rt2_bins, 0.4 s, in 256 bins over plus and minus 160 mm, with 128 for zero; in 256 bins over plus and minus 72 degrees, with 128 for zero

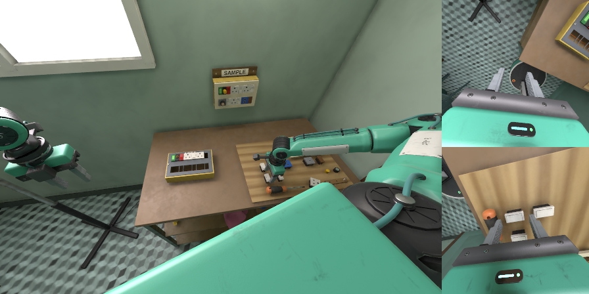R 376 -412 63, 0 0 -100, 96 -27 0, 60. L 497 277 317, 0 1 -100, -1 -100 -1, 48. Base. Head -24 49. Camera 126 -33 713, 60 -27 -75, -41 -91 0

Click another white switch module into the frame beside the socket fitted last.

0 128 128 126 128 128 128 115 128 128 128 128 128 128 143 128 128 128 128 128
